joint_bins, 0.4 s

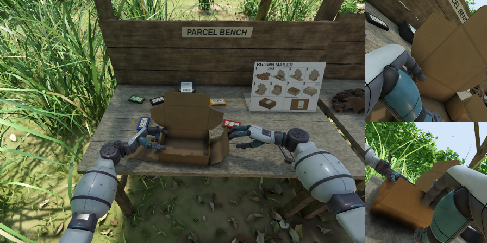R joints 24 37 -16 76 123 -68 -92, 634 -254 94, 22 68 -70, 22 67 71, 49, tips 21 23 153, 30 93 154, 6 93 154. L joints 17 14 -5 81 96 -53 -2, 658 94 80, -4 -98 -19, -100 5 -1, 48, tips 23 -11 153, 21 -105 155, 9 -54 93. Torso joints 564. Base. Head 0 46. Camera 111 -1 766, 70 0 -72, 0 -100 0

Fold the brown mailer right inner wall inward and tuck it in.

130 124 120 139 123 142 136 106 128 128 128 128 128 128 128 128 128 128 128 128 129 128 128 129 116 128 128 128 128 128 128 128 128 128 127 128 128 128 128 128
